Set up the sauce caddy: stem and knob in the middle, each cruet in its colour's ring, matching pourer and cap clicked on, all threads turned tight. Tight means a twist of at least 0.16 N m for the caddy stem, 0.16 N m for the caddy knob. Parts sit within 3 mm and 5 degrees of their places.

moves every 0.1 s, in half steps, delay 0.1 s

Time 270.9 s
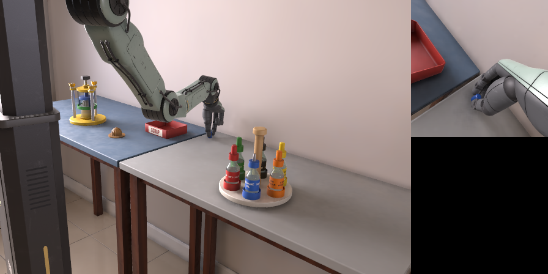C519 R510633660500600500531500595009t520539649i531567651m509568651r487548579e467578552

Rt502520493i498493496m499491495r500500497
Rt503521493i498494496m499491496r500500496
Rt502517494i498493497
R500496500t502517494i498491497m499491496r500500497
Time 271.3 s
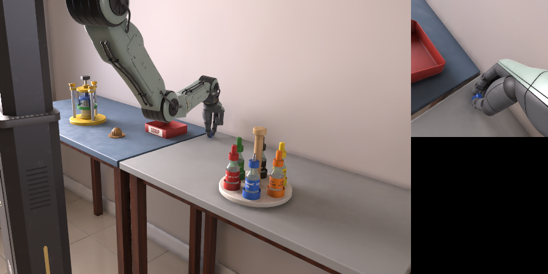C519 R510633660500600500531500595005t520543648i531566649m508568649r487548576e467578552

R502486498t502517494r500500497
R503474494t502517494i498490496m500490496r500500497
R509466477502506500500t502518494r500501497
R515462457504512498500r500501497
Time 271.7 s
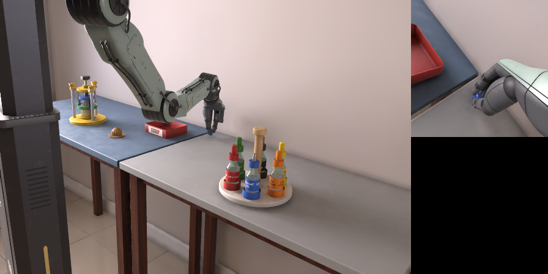C519 R510629659500600500531500595005t520543648i531566650m508567649r487548572e467578552

R521456434504514498500t502520493i497490496m499490495r500501497
R529452419504516498500t502523491i497488495m499488494r500501497
R534450409504520498500t503524491r500501498
R539446400502520500500r500502499
